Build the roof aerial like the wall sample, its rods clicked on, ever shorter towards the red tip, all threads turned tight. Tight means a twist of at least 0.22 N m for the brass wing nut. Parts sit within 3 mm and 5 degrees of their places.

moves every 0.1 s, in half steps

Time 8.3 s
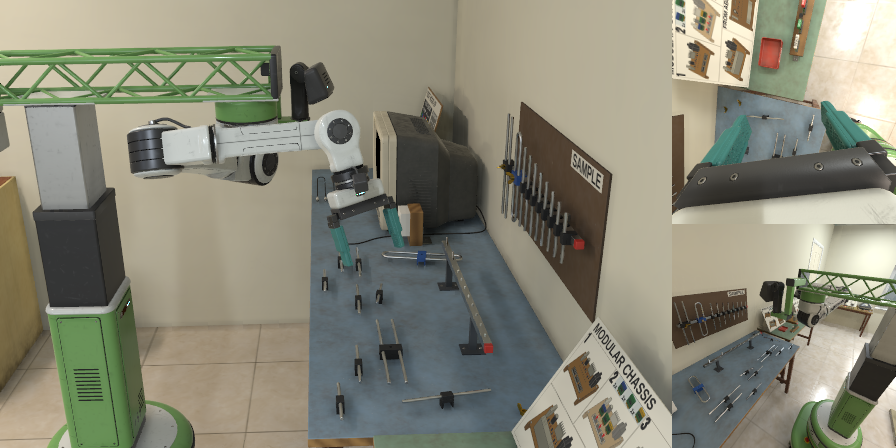C521 R515637566528593475408518465094e412592592

R599538452487530482500e578520468
R596536445485530484500
R591536439483530483500
R587536438478528481500
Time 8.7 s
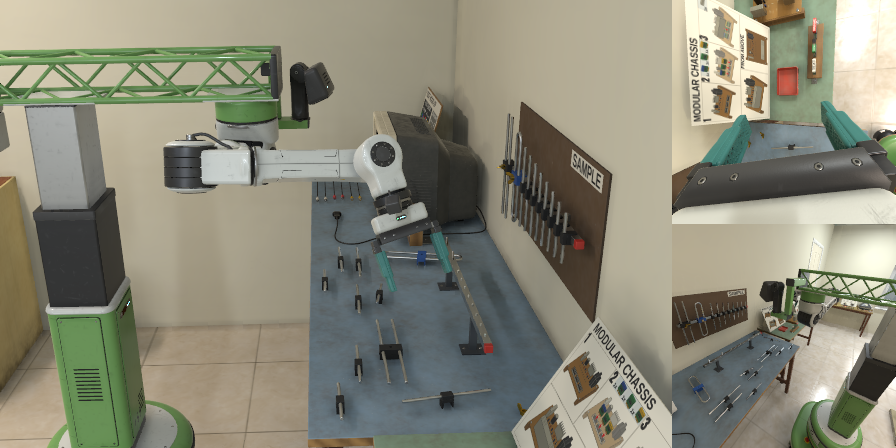C521 R533644555531587461405525481094e429598585

R580536437478526479500
R574534436478524477500
R569536439477522474500
R561540445476518470500
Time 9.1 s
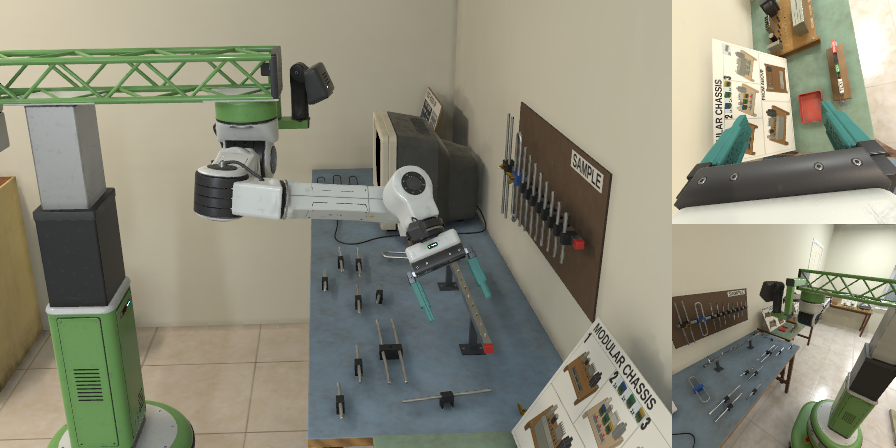C521 R550653541536572441409540494094e443609582

R555546454478514467500e529582493
R548548461480512467500
R542552470482508465500
R533558480483504462500
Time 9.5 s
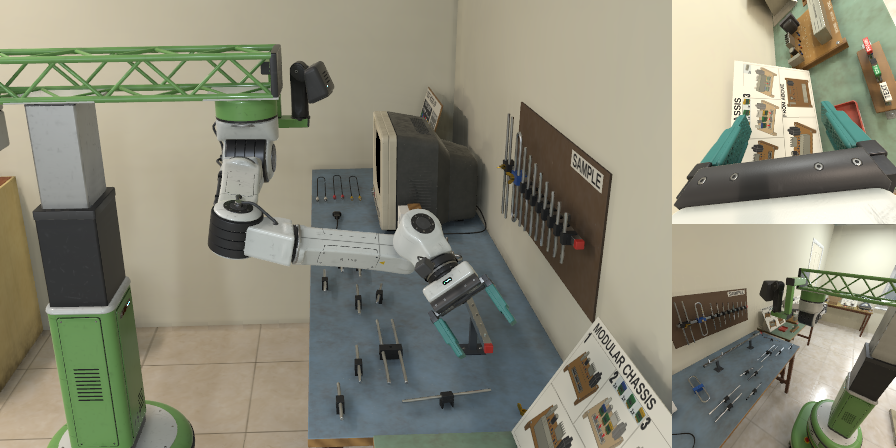C521 R560664533547554429421560493094e448628581

R527556491483500462500
R523556502484496464500
R519554513486494466500
R514552522486492466500
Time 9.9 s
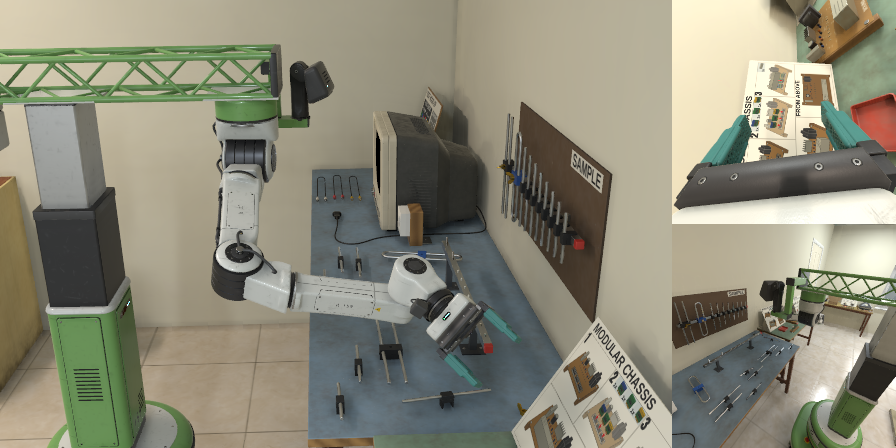C521 R565675534560533427438577484094e447651586

R513546530486490468500
R512540534487486470500
R514530536485484474500e489582544
R517522529486480478500
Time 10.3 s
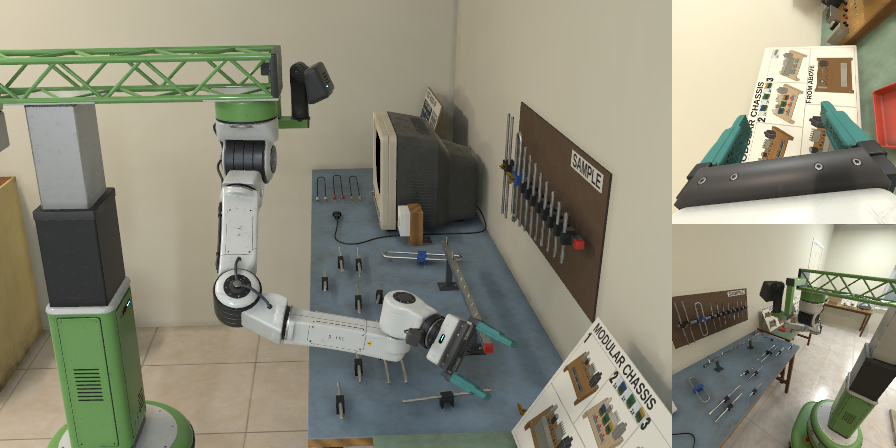C521 R568683541571512431457585471094e445671596

R522502508485474486500
R521490490485472495500
R512492488490482500500
R505500495
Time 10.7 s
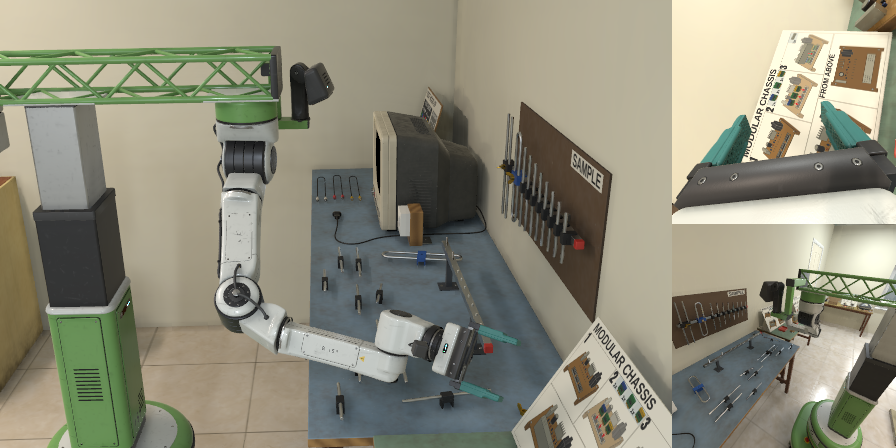C521 R572682541581504441465584458094e445677600

hold
hold
hold
hold
R500488464497488509500
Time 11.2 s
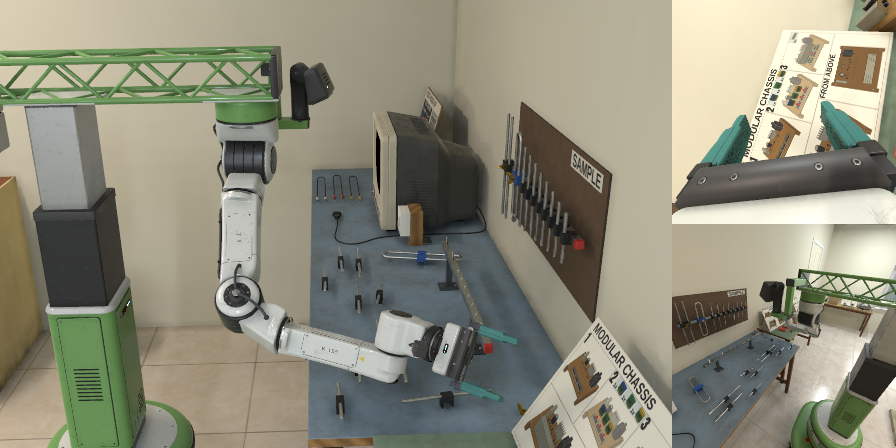C521 R572682540582504443466584457094e445677600

R496480428497478519500
R478490408503478526500
R463508419507478531500
R450520434509476531500
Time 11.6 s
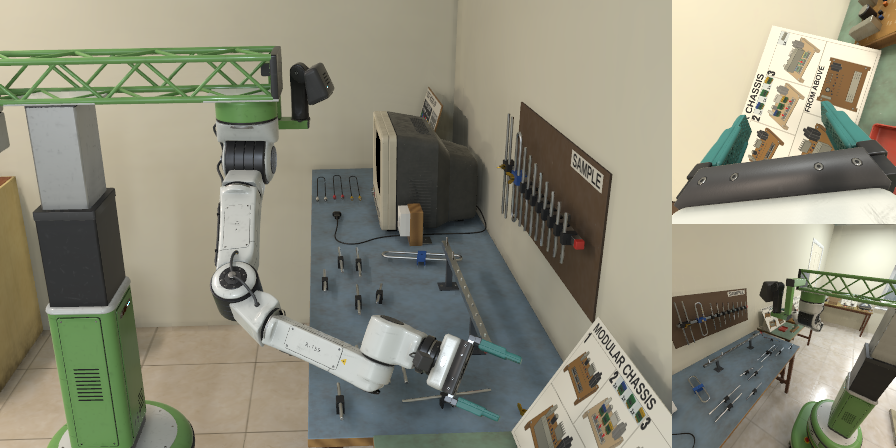C521 R567682523588522457458577453094e445666593

R443524451513476528500
R447520477515474526500
R455506498514474524500
R473496521513474526500
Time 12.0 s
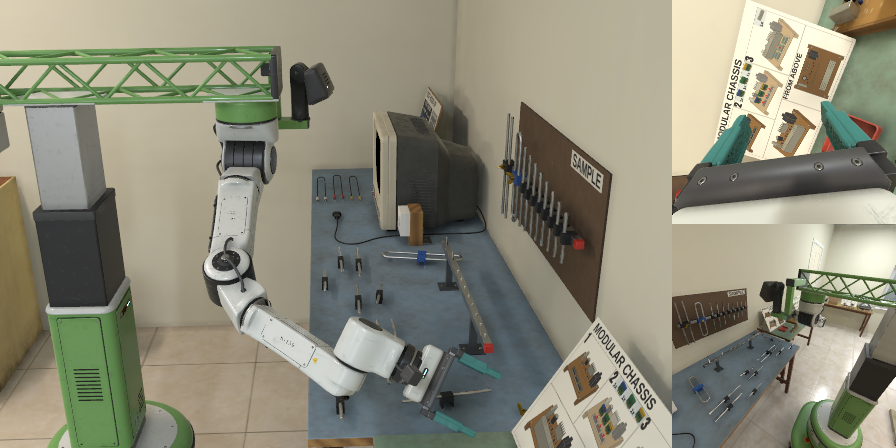C521 R557685519589539475453574452094e443655588

R490488538509478531500
R505488554506484535500
R511494565505492538500
R512502571503498538500
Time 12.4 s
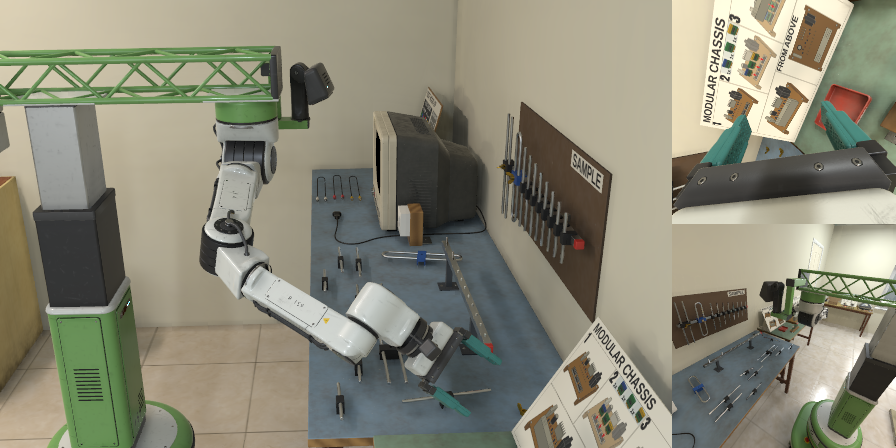C521 R558683531576563488440563450094e443637583

R509512576500502536500
R502522579500506535500
R496530582500508533500e535408502
R488534583501510530500e544412509
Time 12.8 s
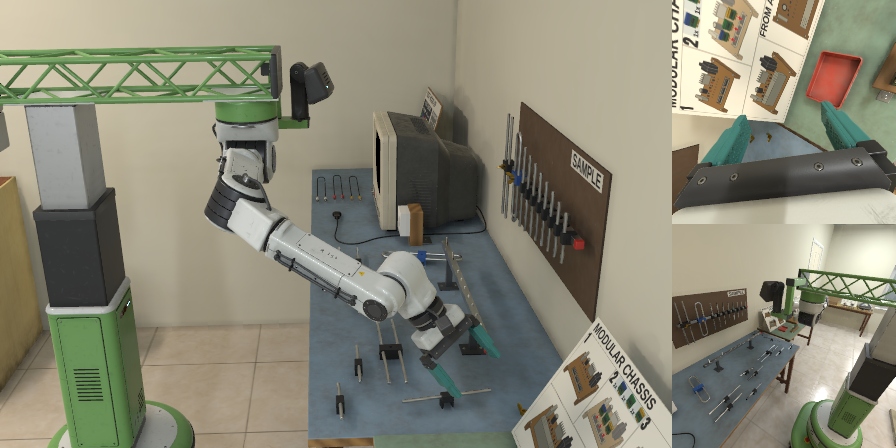C521 R558689548558580485424546453094e449615581

R485538586503510526500
R479538591504512526500e552428517
R476540596506514525500e545454514
R473540600506514525500e536480510
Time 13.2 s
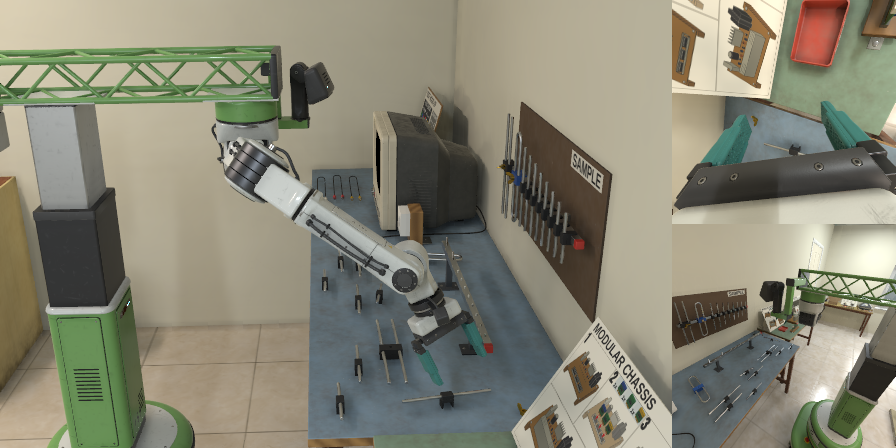C521 R554697568541590483413533462094e459601584

R473540602504516524500e529502505
R474536604504516524500e540506507
R476534606504516524500e546510508
R476530606500516522500e553512511
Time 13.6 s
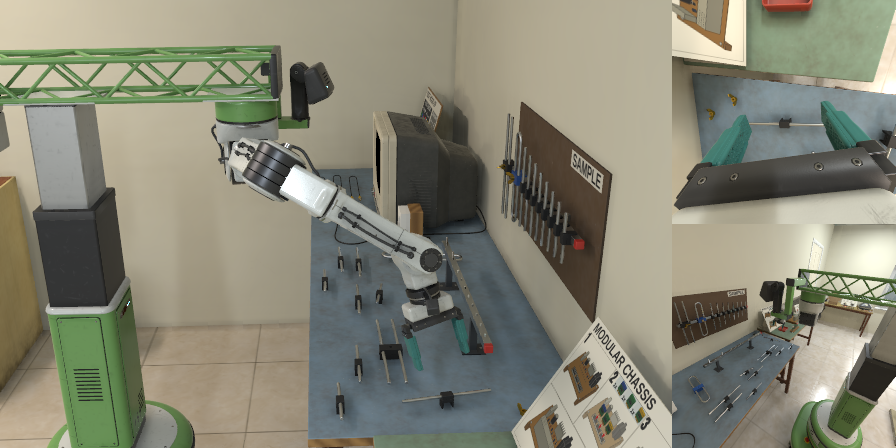C521 R548705590524595482405518473094e467601586

R474526606498518521500
R472522604493518519500
R471518602491516520500
R471512599487516517500
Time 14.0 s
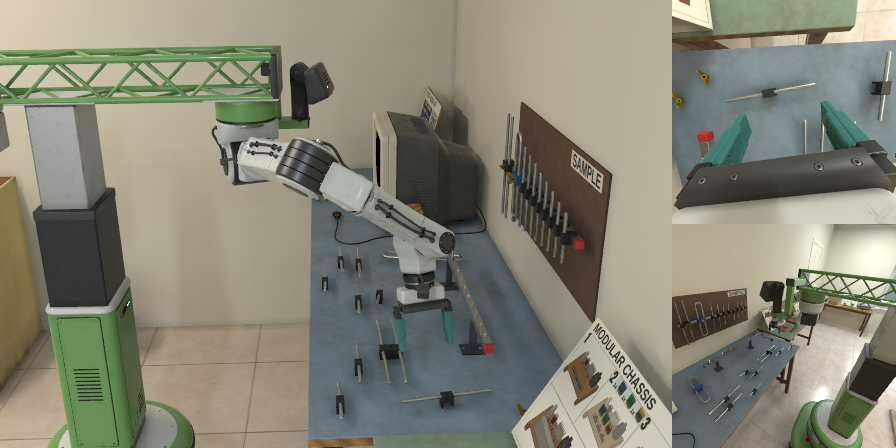C521 R543710611508596474401504484094e482601590

R469506593484514513500
R470502584481512507500
R472498574481512505500e566516539
R476494563482510501500e552530531
